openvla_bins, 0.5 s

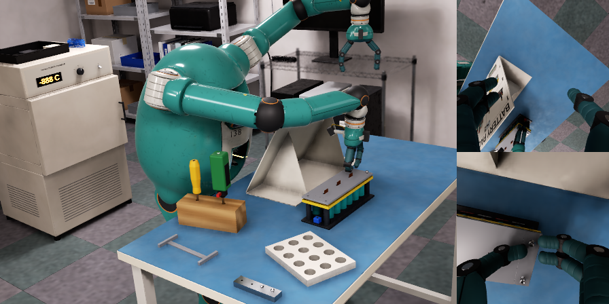R 381 52 1784, 3 90 44, 43 -41 81, 13, tips 0 -16 129, 12 14 131, -12 14 130. L 459 -301 2020, 7 93 35, 99 -2 -14, 100, tips 0 59 145, 12 -58 147, -12 -58 147. Base. Camera 793, -8 -93 -35

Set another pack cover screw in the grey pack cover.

103 124 84 127 130 127 26 128 128 128 128 128 128 128 128 128 128 128 128 128 128 128 203 128 128 128 128 128 128 128 128 128 128 128 128
